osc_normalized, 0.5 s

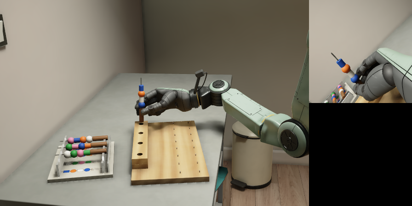R 502 -385 95, 85 48 -22, 49 -87 0, 10, tips 20 41 148, 31 69 149, 8 70 149, -14 49 73. Camera 587 813 567, -10 -93 -35, -99 12 -5

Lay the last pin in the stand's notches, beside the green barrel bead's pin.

[0.095, 0.160, 0.114, -0.197, 0.326, -0.228, 1.00, 0.000, 0.000, 0.000, 0.000, 0.000, 0.000, 0.000, 0.000, 0.000, 0.000, 0.007, -0.019]
